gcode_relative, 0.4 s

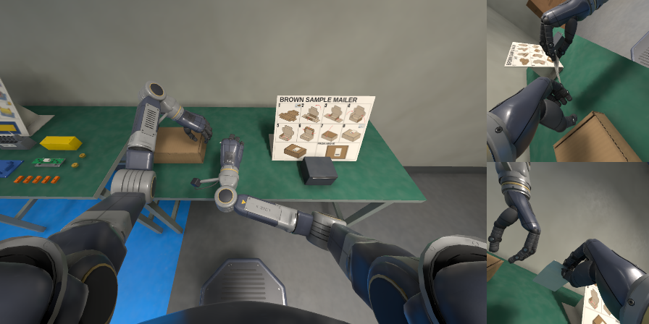R 549 54 187, 87 -3 -50, 50 -6 87, 0, tips 15 41 123, 21 51 126, 4 52 125, -13 48 121, -28 49 110. L 607 184 150, 15 -2 -99, 14 99 0, 30, tips 15 -25 124, 21 -70 125, 4 -69 125, -12 -70 122, -27 -72 109. Base. Head 0 53. Camera 108 1 646, 61 0 -80, 0 -100 0

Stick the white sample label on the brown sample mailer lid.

T1 G91 G1 X-0.2 Y0.4 Z0.1
T2 G91 G1 X-0.2 Y0.4 Z0.1 A0.0 B0.0 C0.0 S29.8
M100 (base) 51.5 110.3 -0.2
